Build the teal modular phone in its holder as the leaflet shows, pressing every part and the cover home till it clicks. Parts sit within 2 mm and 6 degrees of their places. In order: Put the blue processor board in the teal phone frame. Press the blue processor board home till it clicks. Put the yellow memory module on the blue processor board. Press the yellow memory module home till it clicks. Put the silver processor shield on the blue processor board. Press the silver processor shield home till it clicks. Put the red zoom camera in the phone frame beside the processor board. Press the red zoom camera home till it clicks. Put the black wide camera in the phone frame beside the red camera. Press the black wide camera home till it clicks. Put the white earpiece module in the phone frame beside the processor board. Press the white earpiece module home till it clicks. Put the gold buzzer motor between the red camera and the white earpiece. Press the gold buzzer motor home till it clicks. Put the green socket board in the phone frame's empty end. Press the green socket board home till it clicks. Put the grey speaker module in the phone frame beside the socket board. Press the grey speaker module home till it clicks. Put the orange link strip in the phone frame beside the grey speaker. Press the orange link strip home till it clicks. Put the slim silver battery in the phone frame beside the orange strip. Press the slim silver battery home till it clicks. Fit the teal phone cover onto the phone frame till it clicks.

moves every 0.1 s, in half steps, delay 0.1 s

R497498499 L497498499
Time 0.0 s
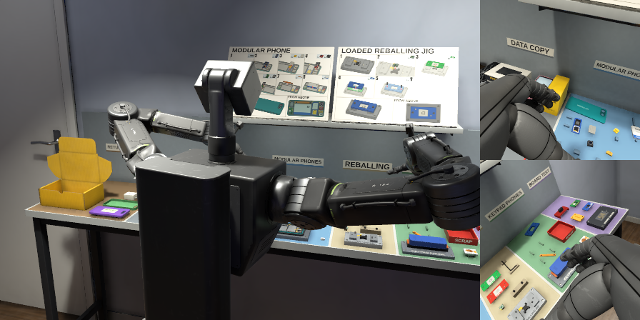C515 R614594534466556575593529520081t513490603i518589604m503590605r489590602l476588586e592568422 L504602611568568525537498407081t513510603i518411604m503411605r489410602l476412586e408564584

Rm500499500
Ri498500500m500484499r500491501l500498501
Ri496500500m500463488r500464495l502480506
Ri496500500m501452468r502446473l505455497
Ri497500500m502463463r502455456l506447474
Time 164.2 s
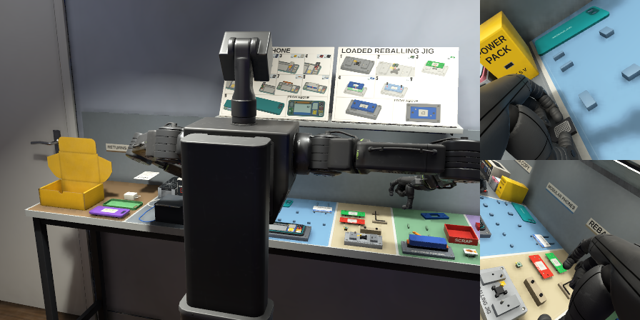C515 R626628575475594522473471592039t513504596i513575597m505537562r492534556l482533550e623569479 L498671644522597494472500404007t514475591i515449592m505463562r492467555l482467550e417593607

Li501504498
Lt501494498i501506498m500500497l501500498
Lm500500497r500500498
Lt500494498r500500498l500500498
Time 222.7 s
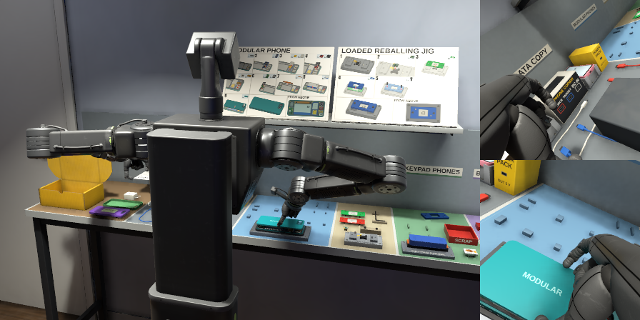C515 R537661610464593510527500596043t514503599i513578598m506538553r492535547l482535542e605596542 L403628647533594506429529436039t512496596i512426597m505464562r492467555l482467549e355577561

R501510497
hold
hold
Rt498509499r500501499
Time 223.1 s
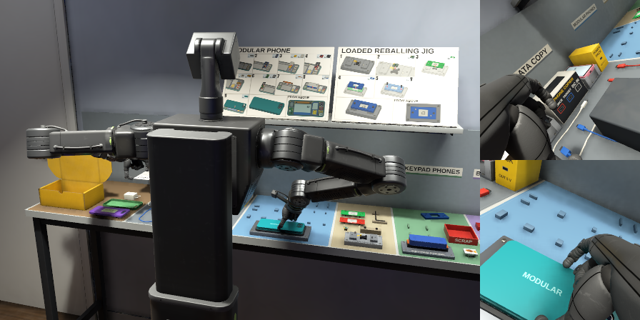C515 R537663610464593510526500597043t514503599i513578598m506538553r492535547l482535542e605596542 L403628647533594506429529436039t512496596i512426597m505464562r492467555l482467549e355577561

hold
R501500497
R501504497
R500510500
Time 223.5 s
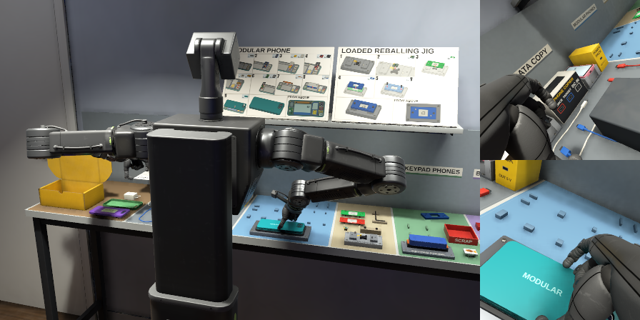C515 R537663610464593510526500597043t514503599i513578598m506538553r492536547l482535542e605596542 L403628647533594506429529436039t512496596i512426597m505464562r492467555l482467549e355577561

R500514500
R499516498
R497520499
R497522499
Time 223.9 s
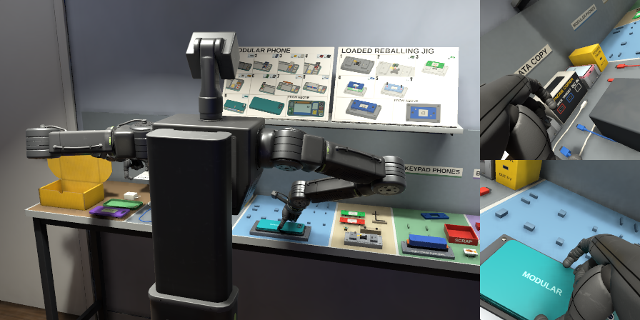C515 R537664610464593510526500597043t515503598i513578598m506538553r492536547l482535542e605597542 L403628646533594506429529436039t512496596i512426597m505464562r492467555l482467549e355577561

hold
R498520501
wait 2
R500510500t499505500i500494500
R502500499t500501500i500501500
R502498499t500499501i500501501
